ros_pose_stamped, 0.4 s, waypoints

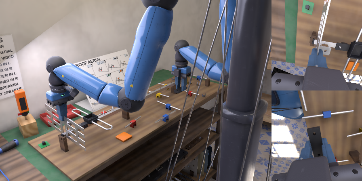R 315 -252 138, 0 0 -100, 100 0 0, 27. L 470 376 170, 4 2 -100, -1 -100 -2, 3. Base. Camera -416 831 666, 65 -65 -38, -72 -69 -4
right_pose: {position: {x: 0.3154, y: -0.2517, z: 0.1379}, orientation: {x: 0.708, y: 0.706, z: -0.002, w: 0.001}}
right_gripper: {position: 0.0269}
left_pose: {position: {x: 0.4703, y: 0.3765, z: 0.1701}, orientation: {x: -1.000, y: 0.007, z: -0.022, w: 0.008}}
left_gripper: {position: 0.0026}
base: {forward: 0.0000, left: 0.0000, turn_left: 0.000}

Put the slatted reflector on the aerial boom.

right_pose: {position: {x: 0.3156, y: -0.2516, z: 0.1379}, orientation: {x: 0.709, y: 0.705, z: -0.002, w: 0.001}}
right_gripper: {position: 0.0004}
left_pose: {position: {x: 0.4743, y: 0.3781, z: 0.1442}, orientation: {x: -1.000, y: 0.007, z: -0.001, w: 0.002}}
left_gripper: {position: 0.0000}
base: {forward: -0.0001, left: 0.0000, turn_left: 0.000}
